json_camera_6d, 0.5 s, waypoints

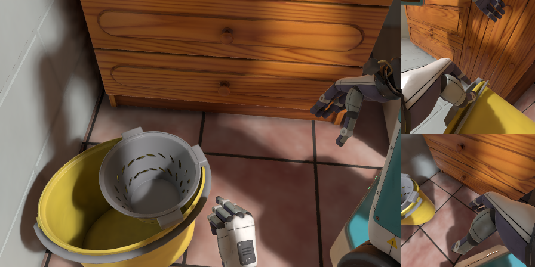R 256 -19 859, -43 81 40, -20 -52 83, 93, tips 15 -10 122, 21 103 119, 4 105 123, -13 105 119, -28 101 98. L 35 150 845, -50 -39 77, -18 92 35, 5, tips 15 -30 122, 16 -65 123, 6 -36 87, -9 -31 79, -19 -32 71. Camera 1017, -1 -60 -80
{"right": {"position": [0.256, -0.019, 0.859], "rotation": [-0.880, -0.279, -0.384, -0.198, -0.521, 0.831], "gripper": 0.093, "thumb": [0.015, -0.010, 0.122], "index": [0.021, 0.103, 0.119], "middle": [0.004, 0.105, 0.123], "ring": [-0.013, 0.105, 0.119], "little": [-0.028, 0.101, 0.098]}, "left": {"position": [0.035, 0.150, 0.845], "rotation": [0.847, -0.032, 0.530, -0.183, 0.920, 0.347], "gripper": 0.005, "thumb": [0.015, -0.030, 0.122], "index": [0.016, -0.065, 0.123], "middle": [0.006, -0.036, 0.087], "ring": [-0.009, -0.031, 0.079], "little": [-0.019, -0.032, 0.071]}}

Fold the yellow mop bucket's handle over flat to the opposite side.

{"right": {"position": [0.256, -0.025, 0.854], "rotation": [-0.874, -0.279, -0.397, -0.206, -0.528, 0.824], "gripper": 0.093, "thumb": [0.015, -0.010, 0.122], "index": [0.021, 0.103, 0.119], "middle": [0.004, 0.105, 0.123], "ring": [-0.013, 0.105, 0.119], "little": [-0.028, 0.101, 0.098]}, "left": {"position": [0.039, 0.149, 0.840], "rotation": [0.851, -0.028, 0.524, -0.176, 0.926, 0.335], "gripper": 0.006, "thumb": [0.015, -0.030, 0.122], "index": [0.015, -0.065, 0.123], "middle": [0.006, -0.036, 0.086], "ring": [-0.009, -0.032, 0.078], "little": [-0.017, -0.033, 0.070]}}
